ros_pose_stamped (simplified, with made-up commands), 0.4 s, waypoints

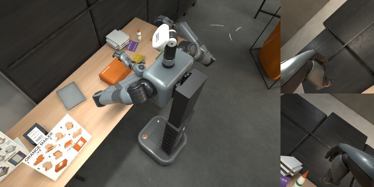R 502 -502 1140, 79 16 -59, 58 11 81, 52, tips 17 13 123, 27 81 125, 6 81 125, -16 81 121. L 491 -6 1172, 86 9 -50, -50 -4 -87, 31, tips 17 -23 124, 26 -71 125, 6 -70 125, -15 -71 121. Base. Camera -297 585 2237, 36 -37 -86, -75 -66 -4
right_pose: {position: {x: 0.5024, y: -0.5024, z: 1.1403}, orientation: {x: 0.567, y: 0.689, z: 0.349, w: 0.286}}
right_gripper: {position: 0.0517}
right_thumb: {thumb_x: 0.0165, thumb_y: 0.0127, thumb_z: 0.1233}
right_index: {index_x: 0.0266, index_y: 0.0808, index_z: 0.1246}
right_middle: {middle_x: 0.0056, middle_y: 0.0811, middle_z: 0.1247}
right_ring: {ring_x: -0.0157, ring_y: 0.0813, ring_z: 0.1212}
left_pose: {position: {x: 0.4905, y: -0.0064, z: 1.1720}, orientation: {x: -0.640, y: 0.583, z: -0.331, w: 0.375}}
left_gripper: {position: 0.0309}
left_thumb: {thumb_x: 0.0171, thumb_y: -0.0231, thumb_z: 0.1237}
left_index: {index_x: 0.0257, index_y: -0.0706, index_z: 0.1250}
left_middle: {middle_x: 0.0056, middle_y: -0.0704, middle_z: 0.1248}
left_ring: {ring_x: -0.0147, ring_y: -0.0707, ring_z: 0.1212}
base: {forward: 0.0000, left: 0.0000, turn_left: 0.000}

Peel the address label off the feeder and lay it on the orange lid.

right_pose: {position: {x: 0.5035, y: -0.5007, z: 1.1410}, orientation: {x: 0.567, y: 0.689, z: 0.349, w: 0.286}}
right_gripper: {position: 0.0521}
right_thumb: {thumb_x: 0.0166, thumb_y: 0.0130, thumb_z: 0.1233}
right_index: {index_x: 0.0263, index_y: 0.0804, index_z: 0.1246}
right_middle: {middle_x: 0.0056, middle_y: 0.0808, middle_z: 0.1247}
right_ring: {ring_x: -0.0154, ring_y: 0.0808, ring_z: 0.1212}
left_pose: {position: {x: 0.4908, y: -0.0053, z: 1.1719}, orientation: {x: -0.640, y: 0.583, z: -0.331, w: 0.374}}
left_thumb: {thumb_x: 0.0172, thumb_y: -0.0229, thumb_z: 0.1237}
left_index: {index_x: 0.0256, index_y: -0.0707, index_z: 0.1250}
left_middle: {middle_x: 0.0056, middle_y: -0.0712, middle_z: 0.1243}
left_ring: {ring_x: -0.0150, ring_y: -0.0706, ring_z: 0.1212}
base: {forward: 0.0001, left: 0.0000, turn_left: 0.100}
